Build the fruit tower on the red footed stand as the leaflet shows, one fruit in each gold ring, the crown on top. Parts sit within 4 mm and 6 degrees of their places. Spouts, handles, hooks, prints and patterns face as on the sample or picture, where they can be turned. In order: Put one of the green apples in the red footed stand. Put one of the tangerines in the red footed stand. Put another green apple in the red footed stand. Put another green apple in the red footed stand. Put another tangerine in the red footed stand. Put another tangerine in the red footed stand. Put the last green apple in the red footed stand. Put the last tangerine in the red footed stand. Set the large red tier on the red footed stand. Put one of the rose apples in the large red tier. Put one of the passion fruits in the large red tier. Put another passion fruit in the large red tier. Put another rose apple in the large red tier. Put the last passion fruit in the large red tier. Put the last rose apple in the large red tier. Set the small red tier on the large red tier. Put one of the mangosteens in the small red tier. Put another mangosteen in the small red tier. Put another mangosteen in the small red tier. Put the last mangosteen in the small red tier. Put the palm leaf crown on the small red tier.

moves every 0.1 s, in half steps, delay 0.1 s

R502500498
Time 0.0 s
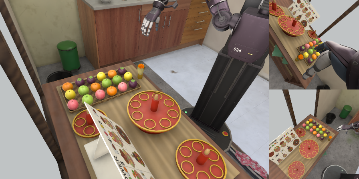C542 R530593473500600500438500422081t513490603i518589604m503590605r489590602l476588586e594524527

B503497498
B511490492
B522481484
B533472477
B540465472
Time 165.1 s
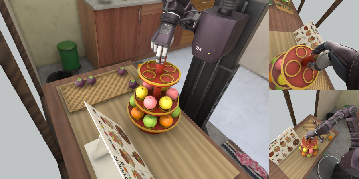C542 R531579377499600500457500410025t513520605i520557605m506558605r492536547l482535543e519527464

R502526500
R502506502
hold
hold
hold
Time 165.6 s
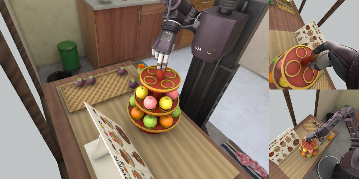C542 R531584377500600500458500409025t513520605i520557605m506558605r492536547l482535543e519529461

hold
R502504500
R504512499
R504518499502500500500
R504520499
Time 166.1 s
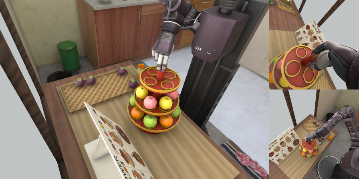C542 R531585377500600500458500409025t513520605i520557605m506558605r492536547l482535543e518529461

R504522499
R504522499t500515496
R504518499
R502514500
hold
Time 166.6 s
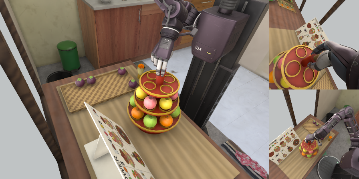C542 R532590377500600501458501409025t512520605i520557605m506559605r492536547l482535543e517531460

R502502500
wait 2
Rt500508499i500497500m500496499
Rt501500500i500499500m500499500
Rt500498500i500502500m500502500
Rt500496500i500504500m500504500
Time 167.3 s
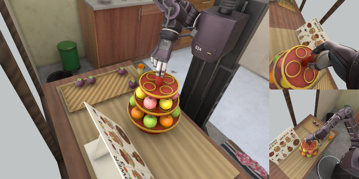C542 R531591377500600501458501409026t512519605i520557605m506559605r492536547l482535543e517532460

Rt500490500i500511500m500511500r500500501l500500501
Rt500487500i500514500m500513500r500497503l500500503
Rt500490500i500511500m500510500r500498505l500499503
Rm500504500r500499503l501498505
R504500499r500500502
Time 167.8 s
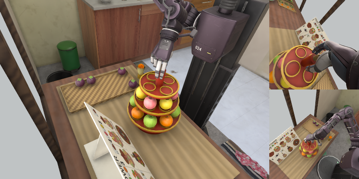C542 R531591377500600501458501409052t512507605i520571605m506572605r492534550l482535545e517532460

Rr500500502
R504488499
R502470500r500500502l500500501
R502450500t500501500r500500502l500500501
R502440500e515476511
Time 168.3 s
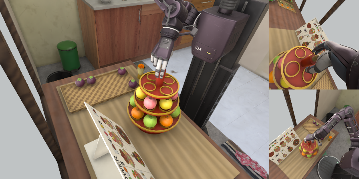C542 R531589377500600501458501409054t512505605i520572605m506572605r492534553l482533549e518531460

R504446499r500500502
hold
hold
R502500500
hold
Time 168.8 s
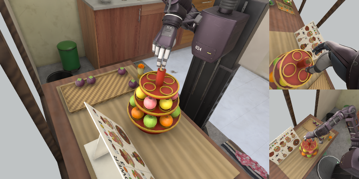C542 R532579377500600501458501409054t512506605i520572605m506572605r492534555l482533550e520527462

hold
hold
hold
R503502497
hold
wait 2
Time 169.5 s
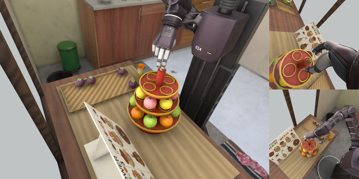C542 R531580377500600501458501409054t512506605i520572605m506572605r492534556l482533550e520527462

R482506512
R463516527
R443536546
R435554556502502500500
R436568564504504499500e467538563
R444572568
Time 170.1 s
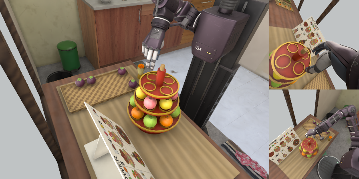C542 R522586384500600501458501409054t512506605i520572605m506572605r492534556l482533550e514533470

R455574572504502499500
R459576575504504499500
R466578575504504499500
R472580576504504499500
R478582577504504499500e486568573
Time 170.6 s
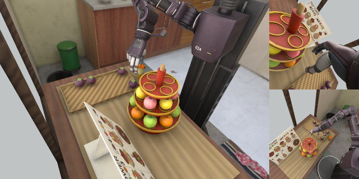C542 R509607404501600504455504411054t512506605i520572605m506572605r492534556l482533550e507547490

R485582579503504497500e491580576
R491584580e498582574
R497584579504502499500e506574572
R504588573504502499500e512572569
R506588564
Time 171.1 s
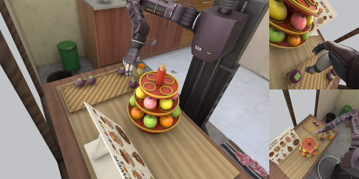C542 R506625422503600506453507412054t512506605i520572605m506572605r492534556l482533550e506562505

R508582543502502500500
R507568523
R506540507
hold
hold
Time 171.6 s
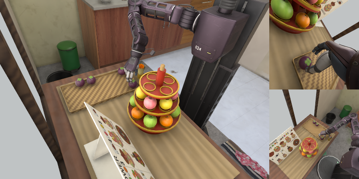C542 R507643432504600508452508413054t512506605i520572605m506572605r492534556l482533550e507573512

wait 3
R500498498
hold
hold
R502500498
hold
hold
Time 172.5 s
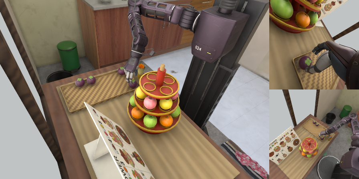C542 R507643432504600508452508413054t512506605i520572605m506572605r492534556l482533550e507573512

R502522502t500498500i500502500m500502500
R505546503500502500500
R505558505
R505554503e499532494
R502534502
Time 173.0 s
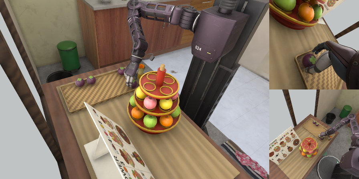C542 R507652433504600507451508413057t512504605i520574605m506574605r492534556l482533550e507576510

hold
R502500500500500500500
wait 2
Rt500503500i500495500m499495500
hold
Rm500495500
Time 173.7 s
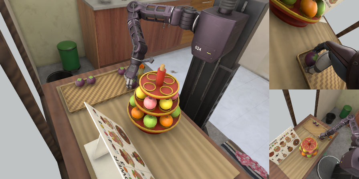C542 R507655433504600508451509413054t512505605i520572605m505572605r492534556l482533550e507579510

Rt500503500i500495500m500495500
Ri500495500m500495500
Rt500503500i500495500m500495500
Rt500499500i500499500m500499500
Rt500505499i500499499m500498499r500500499
Rt501508500i500498500m500498499r500500497l500500498
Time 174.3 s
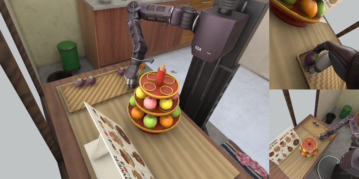C542 R507655433504600508451509413047t512507605i520566606m505566606r492534556l482533550e507579510

hold
Rt500508500i499495500m500495499
Rr500500498l501500498
R502484500r500500498
R502456498r500500498l501500498
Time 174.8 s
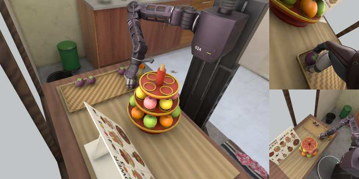C542 R507655433504600508451509413044t513509605i520566606m505566605r492534552l482533548e507579510

R504424491
R510402479500498500500r500501498l500500498
R517388467500494500500
R523386456500492500500e492448475
R524388452502492500500e490442463
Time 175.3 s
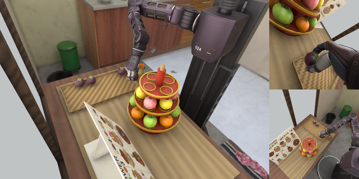C542 R508637430504600507452508412044t513509605i520565605m505565605r492534550l483533545e507573511

R525390447502492500500r499501499l500501499e490440457
R526392445500490500500e494442454
R528394442500490500500e496440448
R529396440500490500500e501438440
R531398436500490500500e505438439
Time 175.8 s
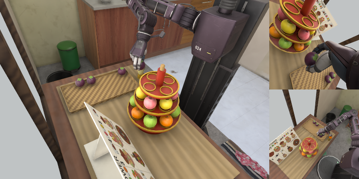C542 R514610417503600508459509409044t512509605i520565605m505565605r491535548l482534544e505558500

R532400433500488500500e508440437
R534402431500488500500e514440433
R537406426500488500500
R540410421500488500500
R540416415498488500500
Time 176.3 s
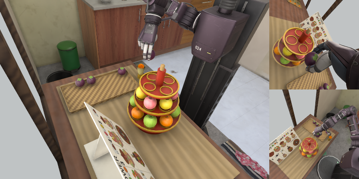C542 R522586401503600509468509406044t512509605i520565605m505565605r491535548l482534544e508543483

R543426410498490500500
R546442404498490500500
R549462399500490500500e541476399
R547498399500490500500e536492404
R541542411498492500500e524512417
